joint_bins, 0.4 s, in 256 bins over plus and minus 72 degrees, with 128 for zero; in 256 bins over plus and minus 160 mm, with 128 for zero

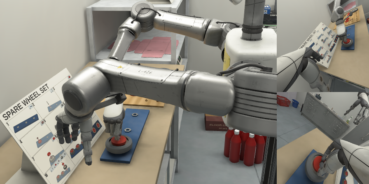R joints 101 31 -110 95 -45 23 136, 495 125 68, 0 0 -100, -8 100 0, 1, tips 18 39 122, 19 63 124, 7 49 68, -12 47 60. L joints 57 112 -51 121 124 -51 -23, 501 444 231, 0 0 -100, -71 70 0, 104, tips 9 10 133, 25 -112 135, 6 -113 135, -11 -113 131. Torso joints 655. Base. Camera 190 1121 708, 20 -89 -41, -98 -20 -4

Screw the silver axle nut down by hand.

112 113 150 94 137 196 49 12 128 126 128 128 130 128 128 128 129 128 127 130 128 128 128 128 128 128 128 255 128 128 128 128 128 128 128 128 128 128 128 128 128 128 128 128
